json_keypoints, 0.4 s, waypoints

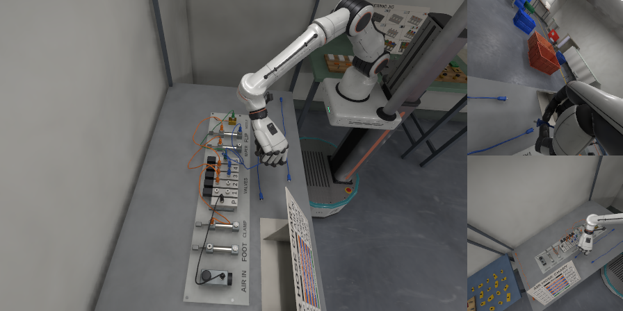R 518 477 154, 10 19 -98, -74 67 6, 0, tips 25 52 154, 27 79 156, 9 64 89, -14 61 79, -31 60 72. Base. Camera 666 1008 903, -2 -60 -80, -100 -4 6
{"arm": {"points": [506.7, 454.1, 271.2, 525.8, 470.6, 153.5, 510.9, 484.0, 154.6], "thumb": [24.9, 51.8, 154.5], "index": [27.4, 79.1, 156.5], "middle": [9.3, 63.8, 89.1], "ring": [-14.4, 61.2, 79.4], "little": [-31.3, 59.7, 71.9]}, "base": [0.0, 0.0, 0.000]}

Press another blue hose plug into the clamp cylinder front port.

{"arm": {"points": [555.4, 551.5, 248.2, 600.9, 608.2, 152.2, 585.1, 620.4, 154.0], "thumb": [26.7, 66.7, 147.3], "index": [29.1, 65.1, 148.5], "middle": [9.3, 63.8, 89.0], "ring": [-14.6, 61.3, 78.9], "little": [-30.7, 59.7, 72.0]}, "base": [0.1, 0.2, 0.000]}
